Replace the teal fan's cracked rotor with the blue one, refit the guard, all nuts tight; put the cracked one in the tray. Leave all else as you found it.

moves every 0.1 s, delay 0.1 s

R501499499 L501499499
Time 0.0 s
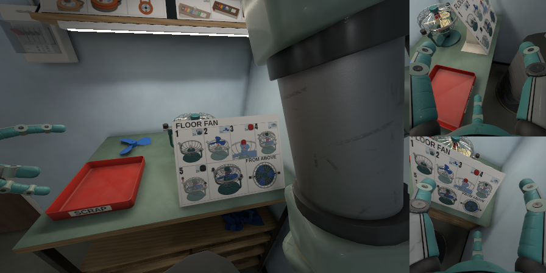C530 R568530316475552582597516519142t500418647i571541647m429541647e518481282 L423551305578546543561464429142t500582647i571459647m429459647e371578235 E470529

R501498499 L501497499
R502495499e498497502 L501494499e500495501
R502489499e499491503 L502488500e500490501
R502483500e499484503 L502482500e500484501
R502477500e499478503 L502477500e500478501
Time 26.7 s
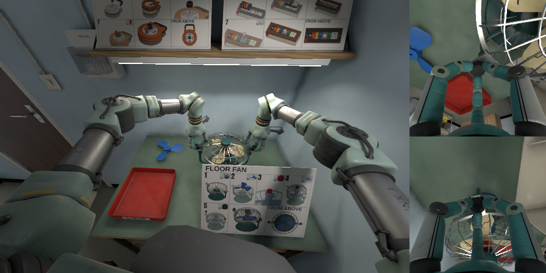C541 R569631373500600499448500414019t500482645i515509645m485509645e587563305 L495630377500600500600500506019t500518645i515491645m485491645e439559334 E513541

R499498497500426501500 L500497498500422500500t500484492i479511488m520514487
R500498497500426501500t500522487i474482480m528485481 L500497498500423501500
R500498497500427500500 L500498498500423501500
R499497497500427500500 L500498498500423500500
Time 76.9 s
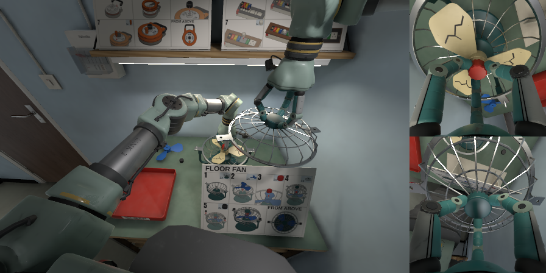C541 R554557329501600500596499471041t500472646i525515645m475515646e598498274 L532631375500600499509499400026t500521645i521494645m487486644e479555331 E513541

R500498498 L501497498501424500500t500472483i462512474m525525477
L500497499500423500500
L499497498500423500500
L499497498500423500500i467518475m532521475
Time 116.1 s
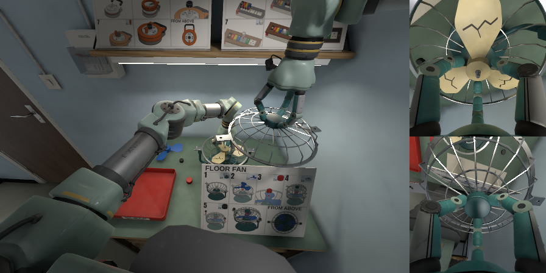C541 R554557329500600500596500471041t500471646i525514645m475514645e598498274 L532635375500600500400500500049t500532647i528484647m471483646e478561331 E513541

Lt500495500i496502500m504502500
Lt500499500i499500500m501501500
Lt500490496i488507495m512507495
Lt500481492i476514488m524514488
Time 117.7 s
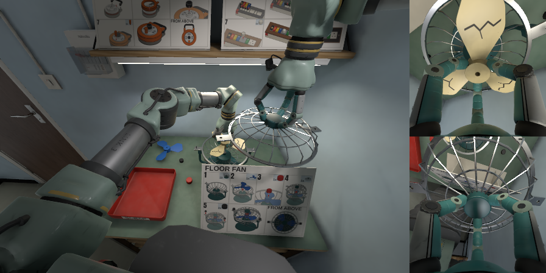C541 R554557329500600500596500471041t500471646i525514645m475514645e597498273 L527620374501600503400501501037t500526645i523487645m477486645e465548333 E513541

L440494473510500495500
L433500469511500495500
L427506465512500496500
L424510463513500497500
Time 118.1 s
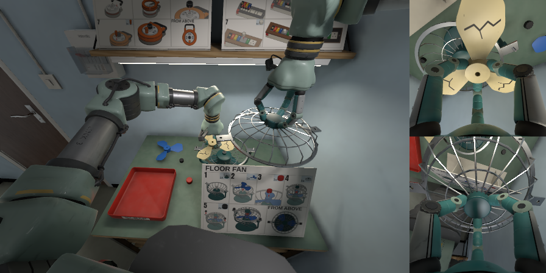C541 R554557329500600500596500471041t500471646i525514645m475514645e598498273 L509619366506599514400506501037t500526645i523487645m477486645e437545332 E513541

L424513463512500499500
L424516463509500500500e426505472
L425518464506500502500
L425520465502500504500
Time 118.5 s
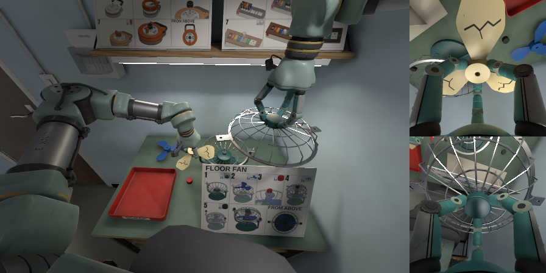C541 R554557329501600500596499471041t500471646i525514645m475514645e598498274 L484623356507596526400507502037t500526645i523487645m477486645e411547324 E513541

L426523466498499505500
L427526467493499506500
L428530468489499506500e453512464
L430534469486500505500
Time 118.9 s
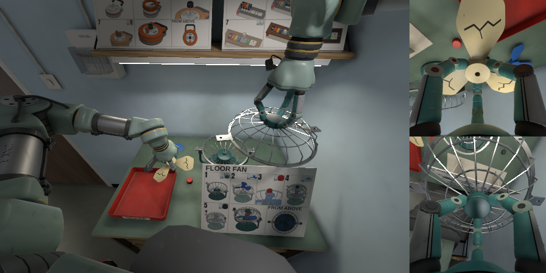C541 R554557329501600500596499471041t500471646i525513645m475514645e598498274 L461631346503597524400502501037t500526645i523487645m477486645e393551313 E513541

L434536471485500503500e461520463
L442538475485500501500e469525468
L452536479486500500500e477522475
L466529485489500500500e487514485
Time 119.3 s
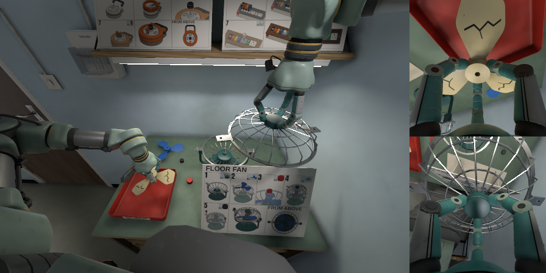C541 R554557329501600500596499471041t500471646i525514645m475514645e599498274 L440644338500600508400500501037t500526645i523487645m477486645e382558302 E513541

L479520490492500500500
L490510494
hold
hold
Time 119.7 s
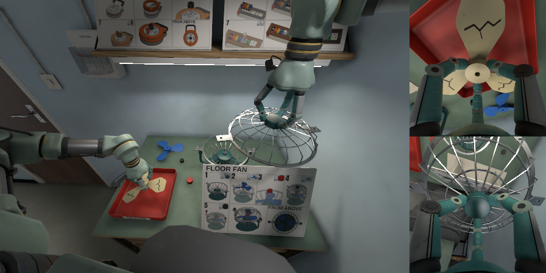C541 R554557329501600500596499471041t500471646i525513645m475514645e599498274 L433650335500600500400500501037t500526645i523487645m477486645e381560299 E513541

hold
hold
hold
hold
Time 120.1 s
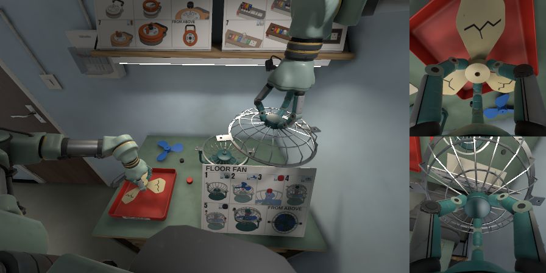C541 R554557329501600500596499471041t500471646i525513645m475514645e599498274 L433650335500600499400500501037t500526645i523487645m477486645e380560299 E513541

L502498500i472515484m525517485
L503498500
hold
hold
hold
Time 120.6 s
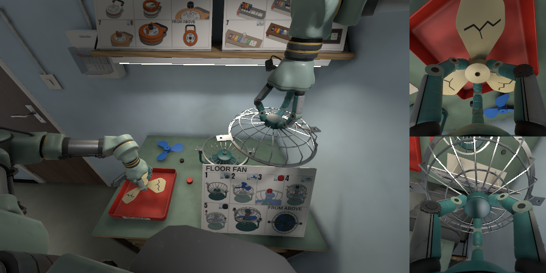C541 R554557329501600500596499471041t500471646i525513645m475514645e599498274 L433650335500600499400500501037t500526645i523487645m477487645e381560300 E513541

L501499498
L500503497
L500509497
L499516497
L500521498
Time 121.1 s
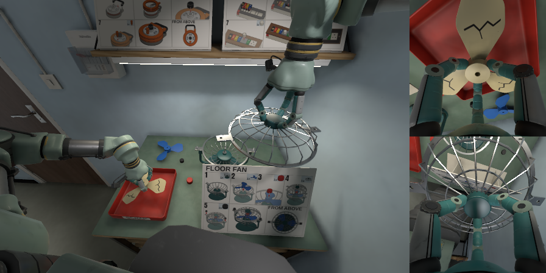C541 R554557329501600500596499471041t500471646i525514645m475514645e599498274 L433652335500600500400500501037t500526645i523487645m477487645e381561300 E513541

L500523498501500500500
L501524499
Rt499528486 L501523498
L501523498
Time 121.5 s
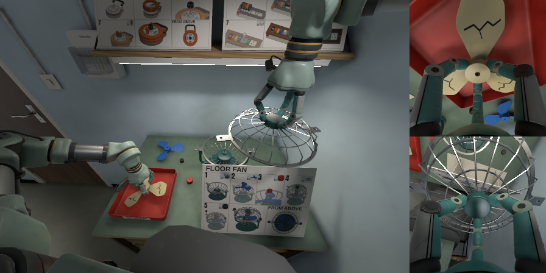C541 R554557329501600500596499471041t500471646i525514645m475514645e599498274 L433660334500600500400500501037t500526645i523487645m477487645e383565302 E513541

L500520498
L500517498
L501510499
Rt499528486i468481480m534480477 L501505499
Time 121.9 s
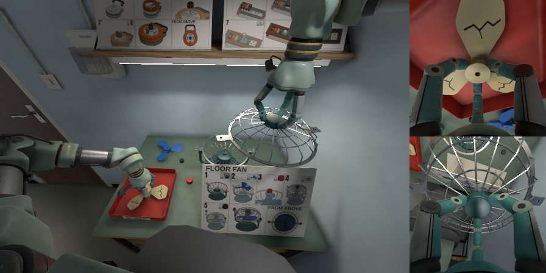C541 R554557329501600500596499471041t500471646i525514645m475514645e599498274 L433667334500600500400500501037t500526645i523487645m477487645e384568303 E513541

hold
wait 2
Lt500489496i485508494m514509494
L500498498t500499500i499500500m501500500e502497503
Lt500501500i501499500m499499500
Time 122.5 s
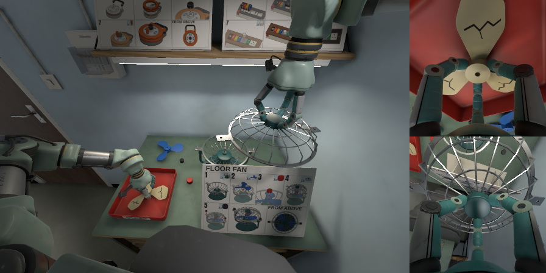C541 R554557329501600500596499471041t500471646i525514645m475514645e599498274 L433668335500600500400500501038t500527646i523487646m476486645e384568303 E513541

Lt500502500i502499500m498499500
Lt500503500i503499500m497499500
Lt500506500i505497500m495498500
Lt500506500i505497500m495497500
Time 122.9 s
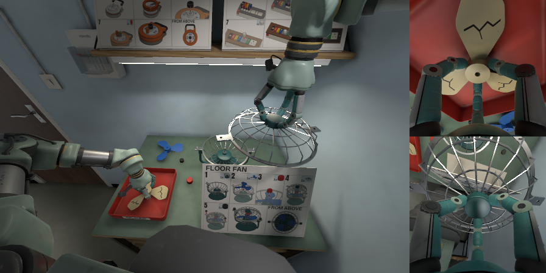C541 R554557329501600500596499471041t500471646i525514645m475514645e599498274 L433667334500600500400500501044t500530646i526485646m473485646e384567303 E513541

hold
L501497499t500503501i502498501m498499501
L501492499
L501484499
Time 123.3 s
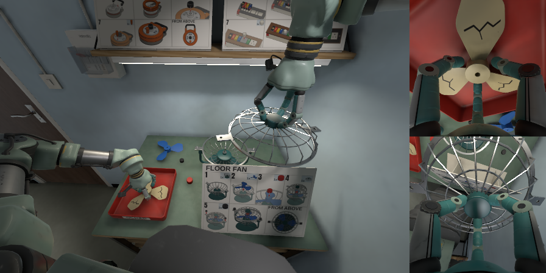C541 R554557329501600500596499471041t500471646i525514645m475514645e599498274 L433667334500600500400500501055t500536646i531482646m469482646e384567304 E513541

L500469500501499500500
L499455503503497501500
L494441511507494502500
L488434521511490503500
